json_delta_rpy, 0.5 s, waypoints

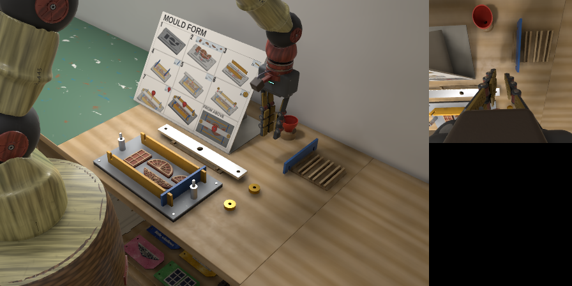R 575 343 117, -1 0 -100, 66 -75 -1, 20. Base. Camera 319 -649 834, 8 79 -60, 100 -10 1

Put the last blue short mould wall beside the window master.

{"arm": {"position": {"x": 88.4, "y": -0.1, "z": -28.9}, "rotation": {"roll": 0.1, "pitch": -0.5, "yaw": -0.5}}, "base": {"forward": 0.1, "left": 0.0, "turn_left": 0.0}}
